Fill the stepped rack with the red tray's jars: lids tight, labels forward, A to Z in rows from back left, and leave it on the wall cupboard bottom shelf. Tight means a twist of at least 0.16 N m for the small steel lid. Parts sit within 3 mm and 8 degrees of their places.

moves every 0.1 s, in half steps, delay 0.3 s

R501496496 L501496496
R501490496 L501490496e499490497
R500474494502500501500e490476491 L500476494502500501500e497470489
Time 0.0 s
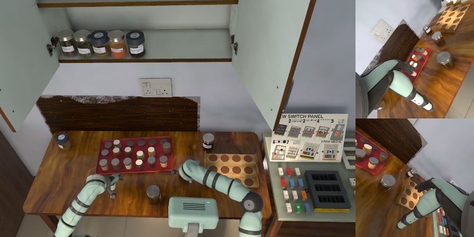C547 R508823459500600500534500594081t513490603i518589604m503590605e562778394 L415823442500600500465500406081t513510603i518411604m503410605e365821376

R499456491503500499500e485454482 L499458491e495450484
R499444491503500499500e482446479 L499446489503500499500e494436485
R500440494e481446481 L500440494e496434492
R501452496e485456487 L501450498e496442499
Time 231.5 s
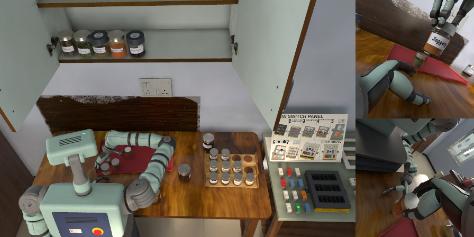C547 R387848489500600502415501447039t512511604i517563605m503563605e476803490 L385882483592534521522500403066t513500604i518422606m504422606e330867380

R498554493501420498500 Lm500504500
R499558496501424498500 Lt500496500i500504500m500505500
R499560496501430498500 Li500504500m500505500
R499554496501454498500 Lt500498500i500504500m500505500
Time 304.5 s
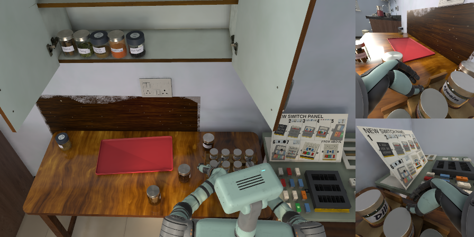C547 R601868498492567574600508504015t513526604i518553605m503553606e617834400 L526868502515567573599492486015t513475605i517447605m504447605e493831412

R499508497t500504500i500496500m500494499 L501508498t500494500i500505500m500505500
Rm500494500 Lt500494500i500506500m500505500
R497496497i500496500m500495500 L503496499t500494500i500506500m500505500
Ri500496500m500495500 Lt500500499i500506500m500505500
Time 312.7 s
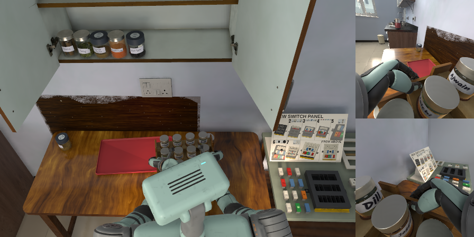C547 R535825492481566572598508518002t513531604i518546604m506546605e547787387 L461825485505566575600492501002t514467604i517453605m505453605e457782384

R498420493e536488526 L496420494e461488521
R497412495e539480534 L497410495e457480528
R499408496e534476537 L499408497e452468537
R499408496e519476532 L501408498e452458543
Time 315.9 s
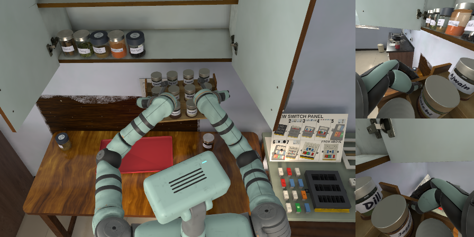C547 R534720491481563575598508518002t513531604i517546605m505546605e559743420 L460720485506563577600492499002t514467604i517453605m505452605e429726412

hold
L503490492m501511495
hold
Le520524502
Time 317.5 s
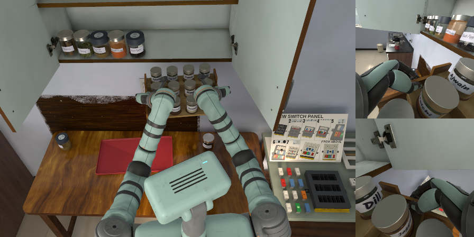C547 R534715491481562576598508518002t513532604i517546605m505546605e554742420 L460714485506562578600492499002t513467604i518453606m502452605e454743410

R500458494e486476504 L504460493
R502440494e475464505 L506442494
R501426496500498500500e471450505 L506426496
R501414498e479430508 L506414496
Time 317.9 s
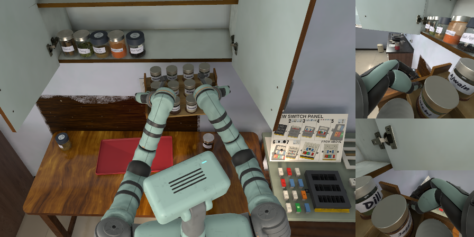C547 R534713491481562576598508518002t513532604i517546605m505546605e554741421 L459713485506562578600492499002t513467604i518453606m502452605e455741410

R501408498500500500500 L506408496500500500500t506469482
R501412496 L506412496
R500420494500498500500 L504420493
R500434494 L504436493503500499500
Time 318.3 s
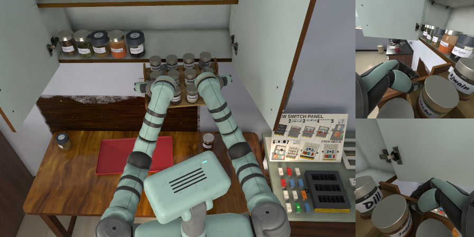C547 R535699493481562576598508518002t513532604i517546605m505546605e550730422 L460699487505562578600492499002t513467604i518453606m502452605e456728412

R500450494 L504452493
R499470491 L503470491
hold
hold
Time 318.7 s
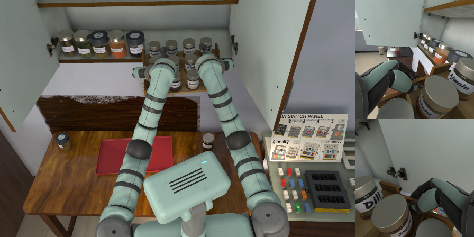C547 R535685494481563575598507519002t513532604i517546605m505546605e547715422 L461685488505563578600492500002t513467604i518453606m502452605e459712412

L503492491500500500500
hold
Li497525486m502511494
hold
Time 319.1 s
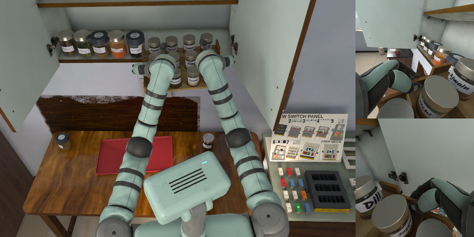C547 R535681495481563576598507519002t513532604i517546605m505546605e546712421 L461681488505562578600492500002t513467604i518453606m502452605e459709411

L502494488 B507499500
B519498500
B531496500
B540494500
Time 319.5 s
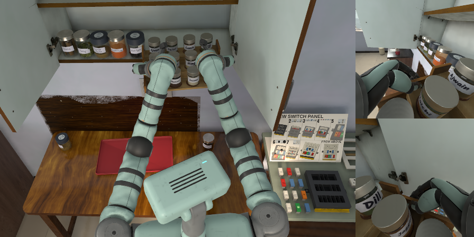C547 R536681495481563576598507519002t513532604i517546605m505546605e546712421 L461681488505563578600492500002t513467604i518453606m503452605e459709411

Rt510532480i499483491 B546494500
B547494500
B544494500
B536495500
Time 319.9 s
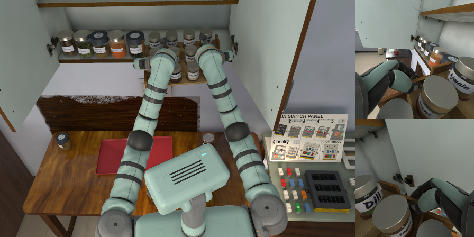C547 R536680504481562576598507519002t513532604i517546605m505546605e547712434 L461680498505562578600492500002t513467604i518453606m503452605e460709424

B525497499
B513498499
hold
Rt509530481
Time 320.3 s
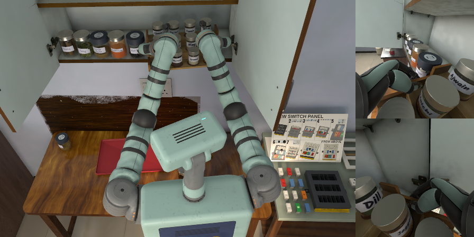C547 R537683530481563575598507519002t514532603i518547605m505547605e548712453 L463683524505564577600492500002t513467604i518453606m503452605e461709443

hold
L499500497
L500502506
hold
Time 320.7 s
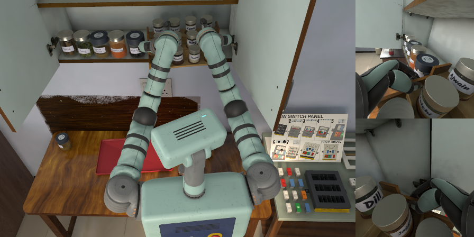C547 R538680529481562576598507519002t514532603i518547605m505547605e549712457 L464680522505562578600492500002t513467604i518453606m503452605e461709446

hold
L502490486
hold
R498488480
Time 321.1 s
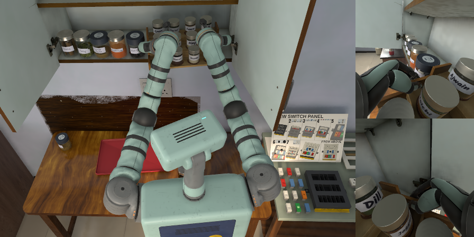C547 R537681530481563575598507519002t514532603i518547605m505547605e548712456 L463681523505563578600492500002t513467604i518453606m503452605e461709446

R498492493 L501492492
R498496506499500502500 L500496506
R496504511 L501504511
R497510508 L500510506
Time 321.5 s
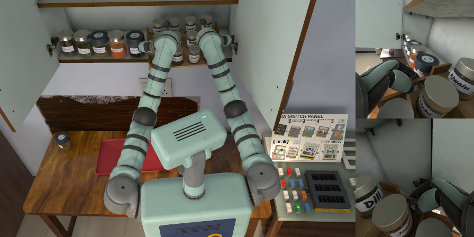C547 R538681530481563576598507519002t514532603i518547605m505547605e548712456 L463681523505563578600492500002t513467604i518453606m503452605e461709446

R498510499t508530482i498482492 L502510501t506470483i497525485m501512494
R498506493 L502506494503502499500
R497502489 L502502488
R497500489i496484493 L502502488
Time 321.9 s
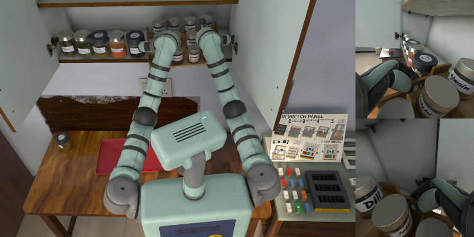C547 R537682532481563575598508518002t514532603i518547605m505547605e547712456 L463682525505563578600492500002t513467604i518453606m503452605e462708446

R497500491 L501500490
R497504495t506529484i495486493 L502504494t505472486i498523487m502511495
R499504497t502514495i495494498m499493497 L501502496t502487495i499511495m501505498
R502498494t499500500i499500500m500501500 L500498494t500501500i501500500m499500500
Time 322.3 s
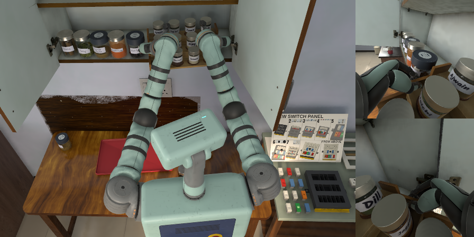C547 R537685534481563576598507518002t515532603i522547605m505547605e547715456 L463685527505562578600492499002t513467604i518453605m502452605e461711446

Rt500499500i501501500 Li500499500m499499500
R502498494t500499500i501501500m501501500 L500498494t500501500i500498500m499498500
Rt501498499i500502499m500502499 Lt500501500i500498500m500498500
Rt501497499i500502499m500503499 Lt500503500i500496500m500496500
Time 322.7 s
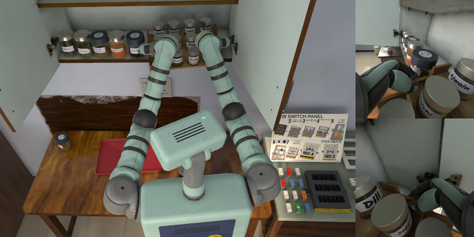C547 R537686534481563576598507518004t515531604i521547606m505547605e547715456 L463686527506562578600492499003t513468605i518452605m503452605e461712447

Ri500502499 Lt500503499i500497500m500497500
Rt500499500 Li500499500m500499500
R504498495 Lt500502500m501500500
Rm501501501
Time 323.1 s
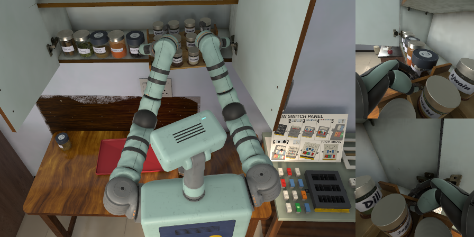C547 R537686534481563576598508518009t515529603i522550605m505550605e547715456 L463686527506562578600492499009t513471605i518449606m502449605e461712447

Ri500500501 Li499500500
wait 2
L503496492
Rm499500500
hold
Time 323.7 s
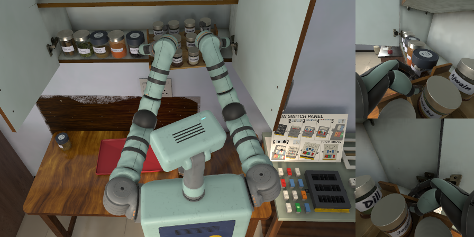C547 R537686534481563575598508518012t515528603i523552606m506553606e547715456 L462686527506562578600492499014t513474605i518448606m503447605e461712447

Rm499499499 L504498495
hold
R504494495 L502494494
R505486491 L501486490
R505476485 L501476485
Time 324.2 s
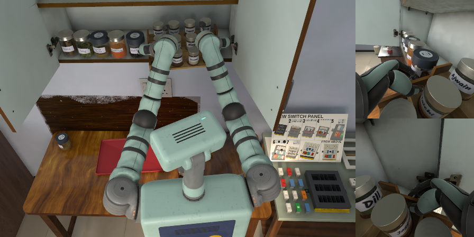C547 R537686534481563575598508518012t515528603i523551606m505552605e547715456 L463686527506562578600492499014t513474605i517448605m503447605e461712447

R506470477 L501470479
R506470468504500501500i499501500m500500501 L502468469502500501500
R505474453510502501500t499499501i498501500 L504472451509498503500
R505480439517502499500e499540504 L505480439518498504500
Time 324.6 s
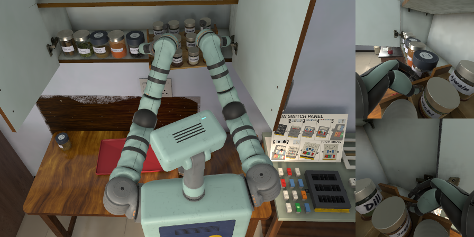C547 R538684533481563575598508518011t515528603i523551606m505552605e547713456 L463684526506562578600492499014t513474605i517448605m503447605e462711446

R508492431525504500500m499502500 L507492433524496504500
R507504429531504502500t499498500i499502500m499504500 L511504430528494505500t500502500i500497500m500498500
R505514432531504502500t499498500i498502500e492584493 L510514432532494506500
R504524438531506502500t499498500m499502500e491584489 L506524437532494506500e489580494
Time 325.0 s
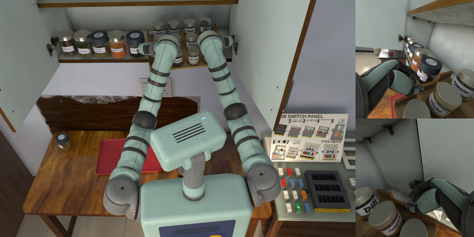C547 R538678524481557580598506518012t515527604i521552606m505551605e548717457 L463678517504556583600493499014t513474605i517448605m503447605e461714447

R502538448531506502500i498501500e516586489 L504538449532494504500e477582492
R500550462529506501500e542584488 L502552463528494503500
R498558480523504499500t499499500 L500558481520496504500
R498552499515502501500 L500550500514498502500
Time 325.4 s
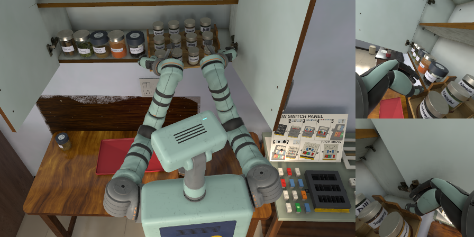C547 R540680511482538591598504517016t514525604i519554606m504554605e547735455 L465680504500538593600497501017t513475605i517446605m503446605e462732446

R498532520e525522494 L499530521
R498510533e507504498 L496510532
R496500526500500500500e506496502 L496500526
R495498515 L495498515
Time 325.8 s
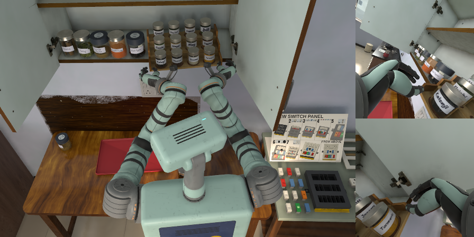C547 R540692506485517597599502515018t513524604i518555606m504554605e557750453 L465692498496517598600499504018t513476605i517445606m503446605e454747444

R498498512 L496498511500500500500
R499496508t500503500i500495500m500496500 L499496508t500495500i500505500m500504500
R497496501t500504500i500494500m500495500 L503496503t500494500i500506500m500505500
R497496497i500494500m500495500 L504496499i500506500m500505500
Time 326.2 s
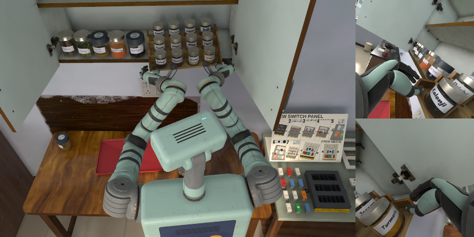C547 R540694512486517598599502514018t513524604i518555606m504554605e558750453 L465694505496517598600499504018t513476605i517445606m503446605e448744446

R497496497t500504501i500493500m500495500 Lt500495500i500506500m500505500
Ri500493500m500495500 Lt500495500i500501500m501500500
Rt500504500i500496499m500495500 L501498496t500495500i500501499
Rt500506499i500498498m500500499 Lt500497499i500506498m500503499
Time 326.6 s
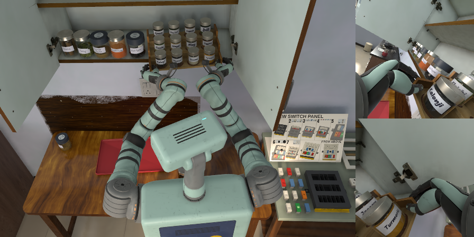C547 R539694514486517598599502514010t513527604i518549606m504550605e558749453 L465694507496517598600499505009t513471605i517449606m503449606e447742446

Ri499493498m500498499 Lt502485494i499516495m500509497
Rt502519493i498485494m500494497 Lt503474486i498524489m500514494
Rt503530485i497476489m501488494 Lt505468481i498527486m501514493
Rt505534480i498471484m501486492
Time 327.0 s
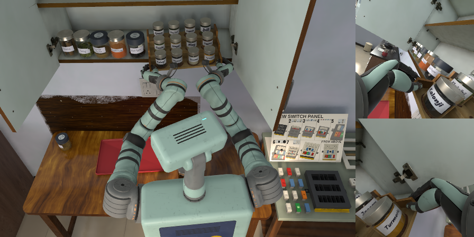C547 R539694514486517598599502514005t513529605i518546607m503547606e558749453 L465694507496517598600499504006t513467605i518449606m504449606e447742446

Li497525487
Ri497472485m500487493
Lt504469481
R499494496i497473485 L503494497
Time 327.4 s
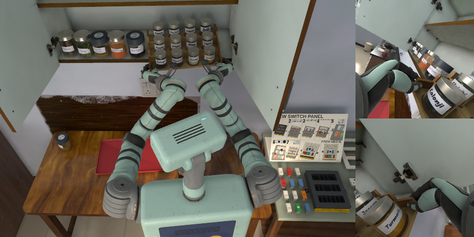C547 R539694514486517598599502514002t513532605i518546607m505547605e558749453 L465694507496517598600499505002t513467604i518452606m503452605e447742446

R499490496 L503492497
R499490496 L502490494
R499490497 L503490497
R501490498 L503492499
